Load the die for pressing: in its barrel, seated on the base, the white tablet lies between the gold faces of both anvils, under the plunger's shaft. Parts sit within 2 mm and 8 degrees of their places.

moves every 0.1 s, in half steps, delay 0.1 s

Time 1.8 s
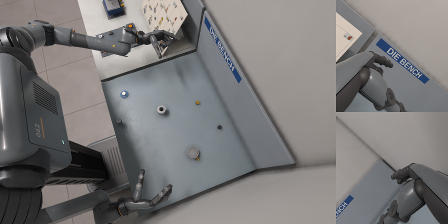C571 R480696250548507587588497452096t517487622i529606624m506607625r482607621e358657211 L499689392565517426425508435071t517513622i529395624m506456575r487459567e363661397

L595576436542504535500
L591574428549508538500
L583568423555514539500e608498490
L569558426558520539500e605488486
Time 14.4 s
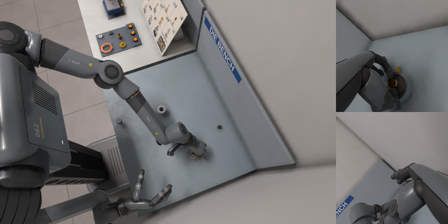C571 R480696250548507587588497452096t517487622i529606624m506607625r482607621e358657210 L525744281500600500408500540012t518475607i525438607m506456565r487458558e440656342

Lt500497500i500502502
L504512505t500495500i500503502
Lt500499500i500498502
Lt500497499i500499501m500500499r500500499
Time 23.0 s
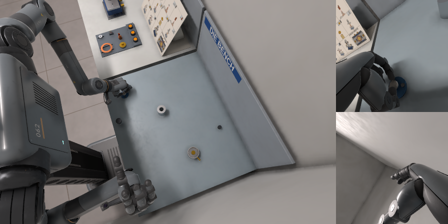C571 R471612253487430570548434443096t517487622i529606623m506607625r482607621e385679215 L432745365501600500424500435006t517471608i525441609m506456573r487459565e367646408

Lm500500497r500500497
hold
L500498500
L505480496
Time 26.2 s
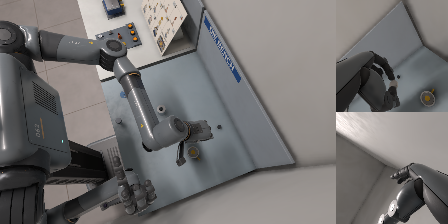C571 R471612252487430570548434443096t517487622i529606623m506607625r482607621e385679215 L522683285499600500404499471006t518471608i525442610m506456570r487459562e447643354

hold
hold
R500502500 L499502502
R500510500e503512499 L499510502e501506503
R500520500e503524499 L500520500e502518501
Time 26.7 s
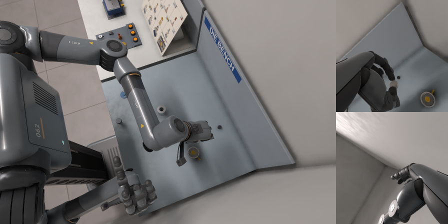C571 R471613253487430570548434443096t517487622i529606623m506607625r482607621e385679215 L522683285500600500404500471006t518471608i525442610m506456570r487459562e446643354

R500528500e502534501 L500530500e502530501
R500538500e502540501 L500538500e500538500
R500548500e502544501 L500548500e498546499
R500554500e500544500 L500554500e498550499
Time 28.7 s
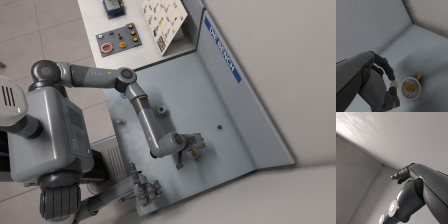C571 R471660252487430570548434443096t517487622i529606623m506607625r482607621e385724214 L522730285500600500404500471006t518471608i525442610m506456570r487459562e447688354

R497534501e502544501 L500536500t499498499i500503498m500500499r500499500e502540501
R499526502e504538501 L500526500e502532501
R500514500e504522501 L499514502e501520503
R500506500
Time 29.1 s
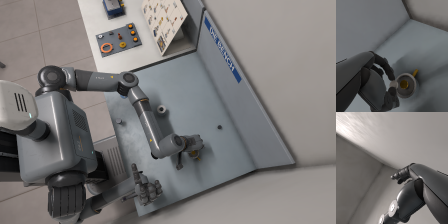C571 R471667253487430570548434443096t517487622i529606623m506607625r482607621e385733215 L522737285500600500404500471006t517471608i525442609m506456569r487459562e447697354

hold
hold
hold
L505506489
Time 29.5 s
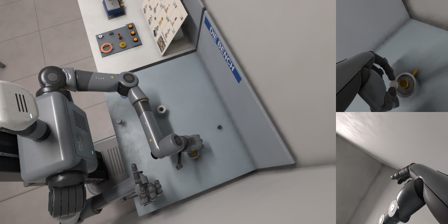C571 R471667253487430570548434443096t517487622i529606623m506607625r482607621e386734215 L522737285500600500404500471006t516471608i525442609m506456569r487459562e447698354

L506510480
L506514480
L504514486
L503514495
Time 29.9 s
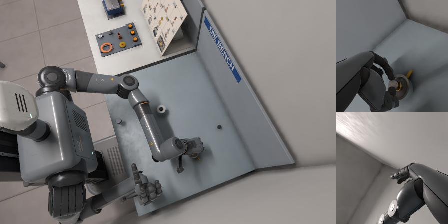C571 R471667252487430570548434443096t517487622i529606623m506607625r482607621e386734215 L523740282499600500404499471006t516471608i525442609m506456569r487459562e447698351

L500512500
hold
Lt501498499i500502499
Lt500499500i500501500
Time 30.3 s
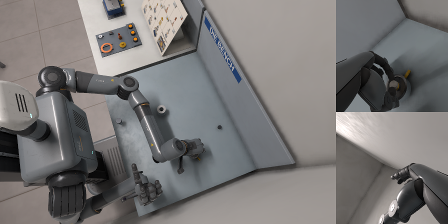C571 R471667253487430570548434443096t517487622i529606623m506607625r482607621e386734215 L523741281500600500404500471006t516471608i525441609m506456569r487459562e447698350

Lt500501500i500499500
L500502500t500502500
Lt500503500i500497500
Lt500503500i500497500
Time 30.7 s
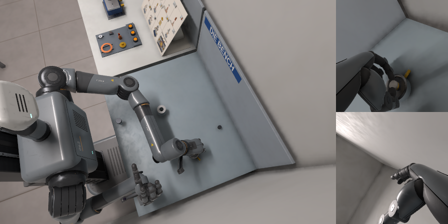C571 R471667253487430570548434443096t517487622i529606623m506607625r482607621e386734215 L523742281500600500404499471008t516472608i525441609m506456569r487459562e447698350

Lt500504500i500493500m500500502r500500502
L500500500t501501500m500500504r500501503
Lt501499500m500500505r500501504
hold
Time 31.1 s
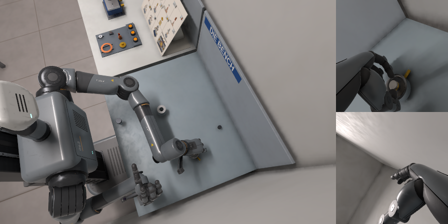C571 R471667253487430570548434443096t517487622i529606623m506607625r482607621e386734215 L523742281500600500404500471014t517476608i526434609m506456571r487459564e447698350

Lm500500502r500500502
hold
Lm500500501
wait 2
L507484507t500503500i500497500
L519468518500502500500
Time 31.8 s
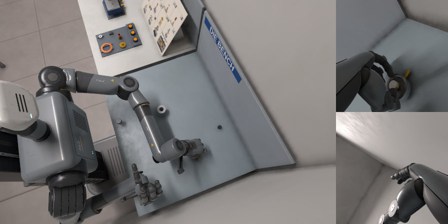C571 R471667253487430570548434443096t517487622i529606623m506607625r482607621e386734215 L523742281499600500404499471013t517474608i526433609m506456575r487459566e447698350

L542470542500504500500
L563484564500506500500
L574492576498508499500e508476524
L576498577498508499500e507474519
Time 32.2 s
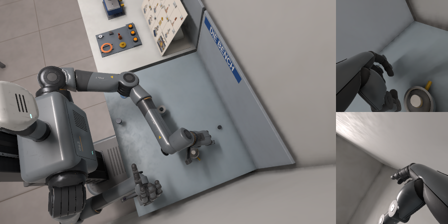C571 R471667253487430570548434443096t517487622i529606623m506607625r482607621e385734215 L534736291499600500403499475017t517477608i526430609m506456575r487459566e448695353

L578500578501508498500
L575506574501508498500
L568514567499506497500
L560518562498506499500
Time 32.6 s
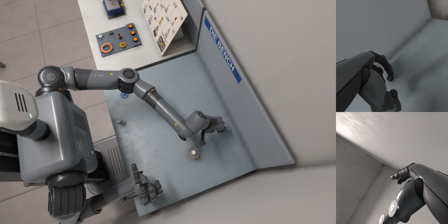C571 R471667253487430570548434443096t517487622i529606623m506607625r482607621e385734215 L550737308499600500402500481017t517477608i526430609m506456575r487459566e450690354

L543516543
L527510525501502498500
L512506511
L506502506
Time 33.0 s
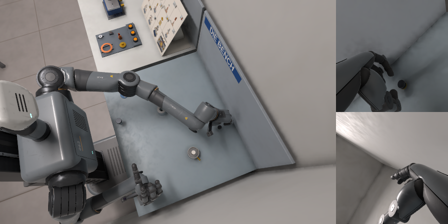C571 R471667253487430570548434443096t517487622i529606623m506607625r482607621e385734215 L559740316499600500401499483017t517477608i526430609m506456575r487459566e451688349

hold
hold
hold
L504510493
L507520490
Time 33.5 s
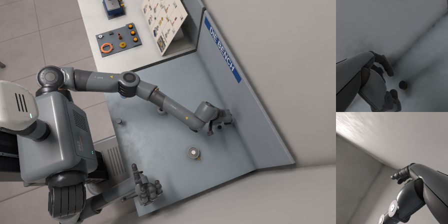C571 R471667253487430570548434443096t517487622i529606623m506607625r482607621e385734215 L559740316500600500401500483017t517477608i526430609m506456575r487459566e451688349

L506524487
L504526491
L502520497
L500514500e501498498
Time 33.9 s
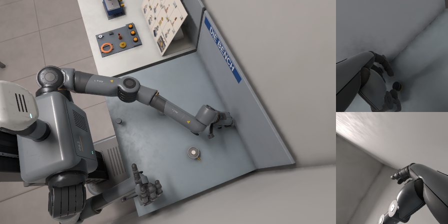C571 R471667253487430570548434443096t517487622i529606623m506607625r482607621e385734215 L560745314500600500401500483017t517477608i526430609m506456575r487459566e451688342

L500508500
hold
hold
Lt500497500i500503500
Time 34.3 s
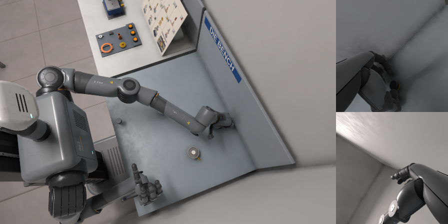C571 R471667253487430570548434443096t517487622i529606623m506607625r482607621e386734215 L561747314500600500401500483017t517477608i526430609m506456575r487459566e451688341

Lt500495500i499505500
Li499505500
Li499505500
Li499506500
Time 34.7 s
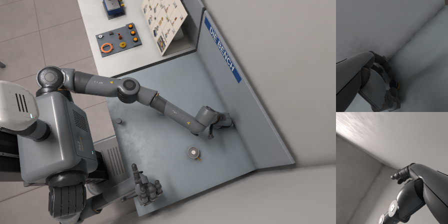C571 R471667253487430570548434443096t517487622i529606623m506607625r482607621e386734215 L561747314500600500401500483011t517473608i526435609m506456575r487459566e451688341

Lt500498500i499506500
Lt500498500i499506500
Lt500501500i500501499
Lt501498498i500503497m500500499r500500499
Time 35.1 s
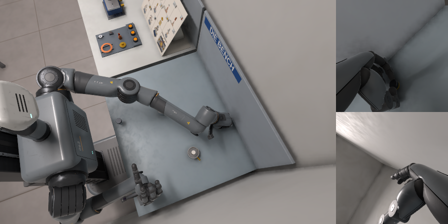C571 R471667253487430570548434443096t517487622i529606623m506607625r482607621e386734215 L561747314500600500401500483007t517472608i525441610m506456575r487459566e451688341

Lt501497498m500500497r500500497
Lt501495498i500504498
Lm500500497r500500497
Lm500500497r500500497
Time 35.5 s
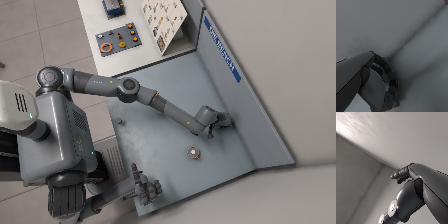C571 R471667253487430570548434443096t517487622i529606623m506607625r482607621e386734215 L560747314500600500401500483006t517471607i525441609m506456572r487459564e451688341

Lt501496498i500506498m500500497
Lt501495498m500500497r500500497
L500498500
L497482498t501494498i500507497m500500497r500499497
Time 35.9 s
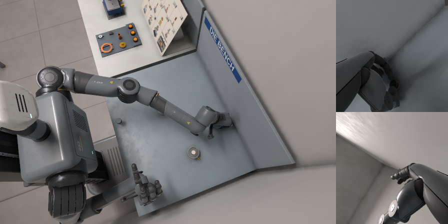C571 R471667253487430570548434443096t517487622i529606623m506607625r482607621e386734215 L560747314500600500401500483006t517471607i525441609m506456568r487459560e451688341

L488464489t501493497i500508496m500500497
L464456471500502500500
L437458453m500499498r500499498
L422466441500504500500
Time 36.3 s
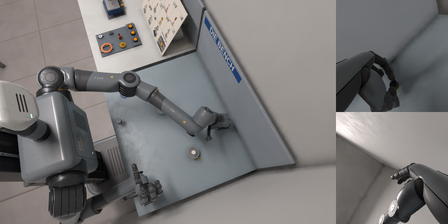C571 R471667253487430570548434443096t517487622i529606623m506607625r482607621e386734215 L555740309500600500401500484006t517471608i525441609m506456565r487458558e451688349

L416474435e488510543
L416482435499504502500
L416488435
L421494438501504503500
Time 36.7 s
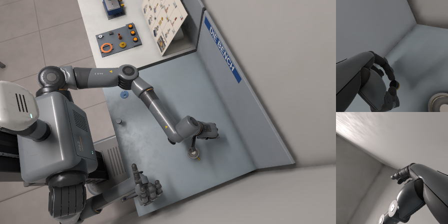C571 R471667253487430570548434443096t517487622i529606623m506607625r482607621e386734215 L537734296501600500401501486006t517471608i525441609m506455564r486458556e449690359

L430500446
L449506461499502502500
L467504473
L484504487e501496498
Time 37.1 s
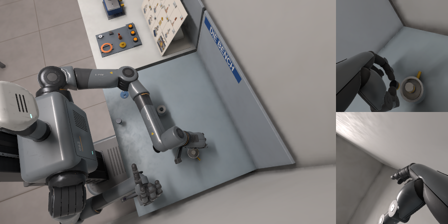C571 R471667252487430570548434443096t517487622i529606623m506607625r482607621e386734215 L524734286501600500401501488006t517471608i525441609m506455564r486458556e447694360

L494502494e503494499
L497500498
hold
hold
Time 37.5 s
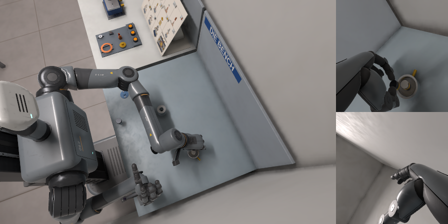C571 R471667253487430570548434443096t517487622i529606623m506607625r482607621e386734215 L522735285500600500401500488006t517471608i525441609m506455564r486458556e447694359

hold
L504506491
L505510482
L503514481
L503514488
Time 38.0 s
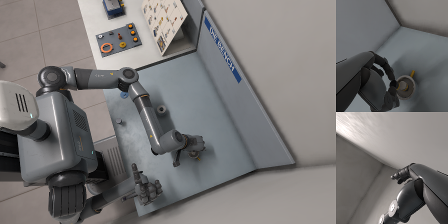C571 R471667253487430570548434443096t517487622i529606623m506607625r482607621e386734215 L523736283500600500401500488006t517471608i525441609m506455564r486458556e448694357

L501514496
L500512500
hold
Lt501494498i500506498m500500499
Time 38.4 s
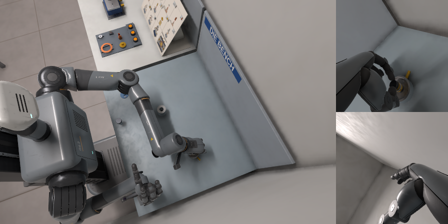C571 R471667253487430570548434443096t517487622i529606623m506607625r482607621e386734215 L523739281500600500401500488006t517471608i525441609m506455564r486458556e448695356

Lt500498499i500502499m500500499
Lt500501500i500499500m500500501
Lt500502500i500498500m500500501
Lt500503500i500497500
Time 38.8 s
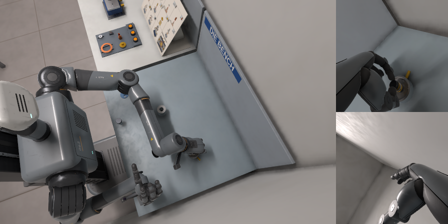C571 R471667253487430570548434443096t517487622i529606623m506607625r482607621e386734215 L523739281500600500401500488007t517471608i525441609m506455564r486458556e448695356

Lt500503500i500497500
L500500500t500504500i500494500m500501502r500501502
Lt500501500m500501505r500501505
Lm500500506r500502506
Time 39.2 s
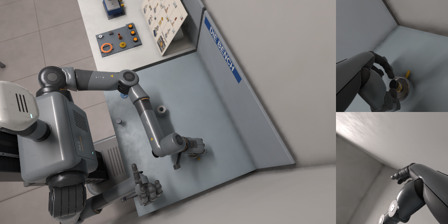C571 R471667253487430570548434443096t517487622i529606623m506607625r482607621e386734215 L523739282500600500401500488014t517475608i526436609m506456566r487458557e448695356

Lm500500506r500502506
Lt501499500m500500505r500501505
Lm500500504r500500504
hold
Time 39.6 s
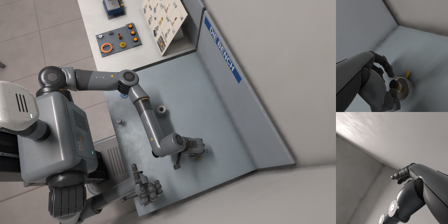C571 R471667253487430570548434443096t517487622i529606623m506607625r482607621e386734215 L523739281500600500401500488014t517475608i526434609m506456573r487460565e448695356

hold
R500498500 L500498500
R500492500e502490501 L500492500e500488500
R500482500e502480501 L500482500e500478500
R498474499e500472500 L500472500e500472500
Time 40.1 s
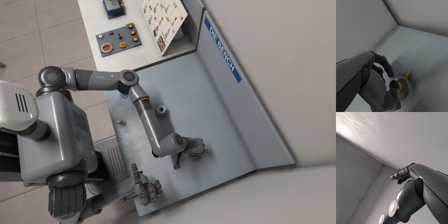C571 R471666253487430570548434443096t517487622i529606623m506607625r482607621e386733215 L523738281500600500401500488013t518474608i526434609m506456575r487460566e448694356

R498466499e503466499 L500464500e500466500
R500456500e503462499 L500456500e500460500
R499448502e504460501 L499450502e500456500
R499452502e503460499 L499452502e500456500
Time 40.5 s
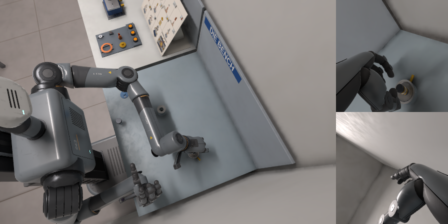C571 R471659252487430570548434443096t517487622i529606623m506607625r482607621e386726215 L523731281500600500401500488013t518474608i526434609m506456575r487460566e448687356

R500458500e502460501 L500458500e501458498
R500462500e502460501 L498462499e499460497
R500460500e500460500 L498460499e501460498
R498460499e500460500 L500460500e500460500
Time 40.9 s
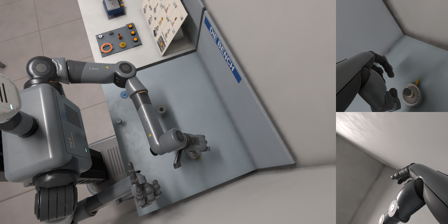C571 R471649253487430570548434443096t517487622i529606623m506607625r482607621e386718215 L523721282500600500401500488013t518474608i526434609m506456575r487460566e448678356

R498462499e500460500 L500462500e500462500
R500462500e502462501 L500460500e501462498
R500462500e502462501 L500460500e500462500
R500460500e502462501 L500462500e500460500
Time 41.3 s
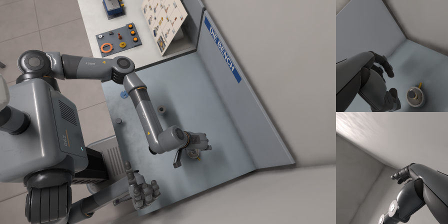C571 R471640252487430570548434443096t517487622i529606623m506607625r482607621e386709215 L523712281500600500401500488013t518474608i526434609m506456575r487460566e448670356

R499462502e502460501 L500464500e500462500
R499462502e500460500 L500462500e498462499
R500462500e500460500 L500462500e498462499
R500460500e503460499 L500460500e500460500
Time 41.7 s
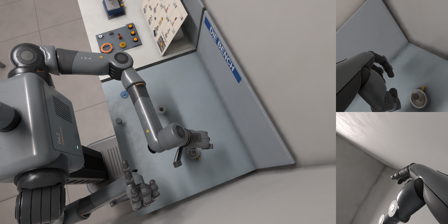C571 R471632253487430570548434443096t517487622i529606623m506607625r482607621e386701215 L523704281500600500401500488013t518474608i526434609m506456575r487460566e448661356

R500460500e503460499 L500460500e500460500
R498460499e502460501 L499460502e500460500
R498462499e500460500 L499460502e500460500
R500462500e502460501 L500460500e500460500
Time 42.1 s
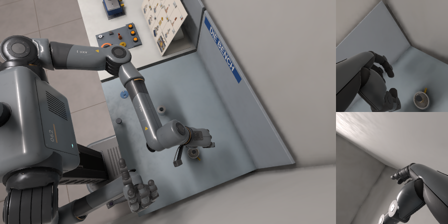C571 R471623252487430570548434443096t517487622i529606623m506607625r482607621e386692215 L523695281500600500401500488013t518474608i526434609m506456575r487460566e448652356

R500460500e502460501 L500460500e501460498
R500460500e502460501 L500460500e501460498
R500458500e503460499 L500460500e500460500
R499462502e503460499 L500462500e500460500
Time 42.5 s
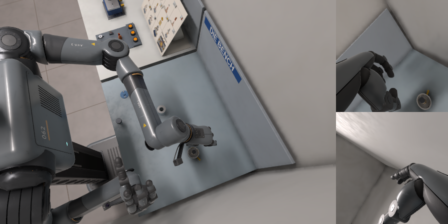C571 R471615252487430570548434443096t517487622i529606623m506607625r482607621e386683215 L523686282500600500401500488013t518474608i526434609m506456575r487460566e448644356

R499462502e500460500 L500462500e500462500
R500462500e500460500 L500462500e500460500
R498464499e500460500 L500464500e498462499
R498472499e499460502 L500472500e498466499
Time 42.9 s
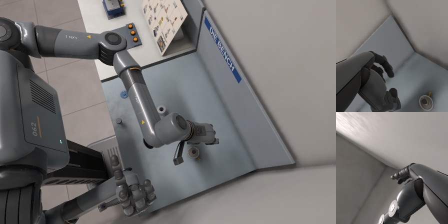C571 R471606253487430570548434443096t517487622i529606623m506607625r482607621e386675215 L523678281500600500401500488013t518474608i526434609m506456575r487460566e448635356

R500482500e499470502 L498482499e498476499
R500492500e502486501 L499492502
hold
hold
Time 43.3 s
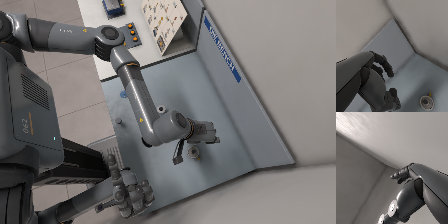C571 R471602252487430570548434443096t517487622i529606623m506607625r482607621e385668215 L523674281500600500401500488013t518474608i526434609m506456575r487460566e448630356

hold
hold
L487498516498500499500t500501500i500499500
L474500535494498498500t500506500i501493500
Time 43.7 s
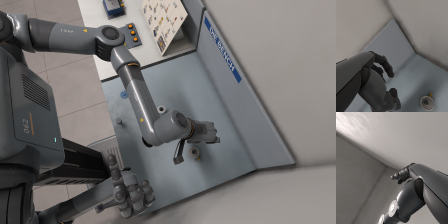C571 R471602252487430570548434443096t517487622i529606623m506607625r482607621e385669215 L523674282500600500401500488013t518474608i526434609m506456575r487460566e448630356

L457508560488494499500t500511502i501488501
R499498504 L446518577484490499500t500514508i501484508
L443534582481488497500t500513509i501491507e432538594
L445546579479488496500i501493506
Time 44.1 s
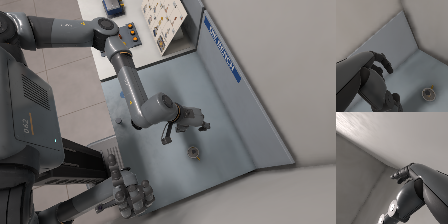C571 R471602253487430570548434443096t517487622i529606623m506607625r482607621e385669215 L514677295502599490401500483033t517487613i527419615m506456575r487460566e440636370

L449560572476488496500
L454568565476488496500
L455572564476488496500
L454576565476488496500e403526548
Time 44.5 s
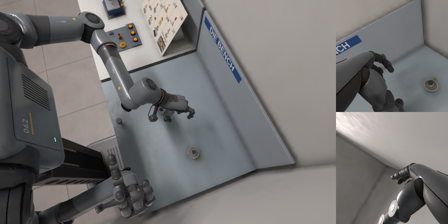C571 R471602253487430570548434443096t517487622i529606623m506607625r482607621e386669215 L504690310507596473404500474041t517493617i527414618m506456575r487460566e421645387

L455576564476488496500
L453576563476488496500
L454574561476488496500
L455576564476486496500
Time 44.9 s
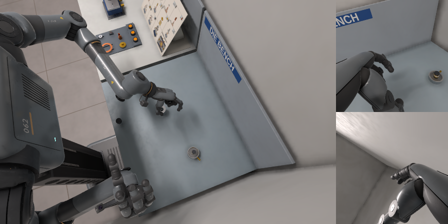C571 R471602253487430570548434443096t517487622i529606623m506607625r482607621e385669215 L494706323513589457406497465041t517493617i527414618m506456575r487460566e400651396

L455576564477488494500
L456576562479488496500e420516494
L461568555482490495500e434516487
L466560547485492497500
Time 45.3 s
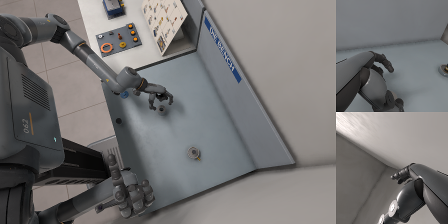C571 R471602253487430570548434443096t517487622i529606623m506607625r482607621e386669215 L485722336520580444410493458041t517493617i527414618m506456575r487460566e380654396

L475544534489494498500
L484526521
L492514509498498499500
L498506503
